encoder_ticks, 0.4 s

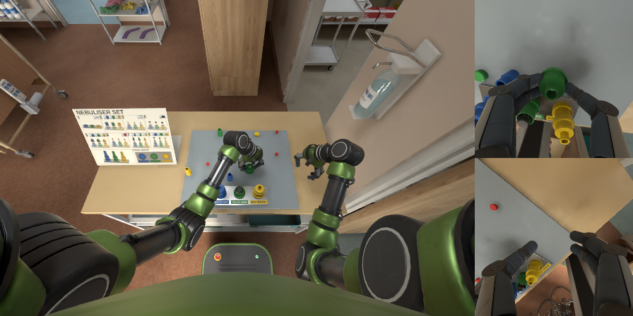R joints 20 -3 120 36 -96 126, 455 -289 988, 0 0 -100, -72 -70 -1, 51, tips 0 -35 145, 12 33 146, -12 33 147. L joints -27 14 86 33 -80 121, 508 -61 909, 0 3 -100, 7 -100 -3, 31, tips 0 24 145, 12 -25 147, -12 -25 146. Torso joints 723. Base. Head 0 60. Camera 100 -1 1711, 50 0 -87, 0 -100 0
2277,2017,3414,2456,960,3485,51,0,-35,145,12,33,146,-12,33,147,1738,2212,3025,2420,1141,3429,31,0,24,145,12,-25,147,-12,-25,146,723,0,0,2048,2048,2733

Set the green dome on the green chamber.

2277,2017,3414,2456,960,3485,51,0,-35,145,12,32,146,-12,33,147,1707,2083,3260,2298,1157,3695,17,0,10,140,12,-12,143,-12,-13,144,723,0,0,2048,2047,2733
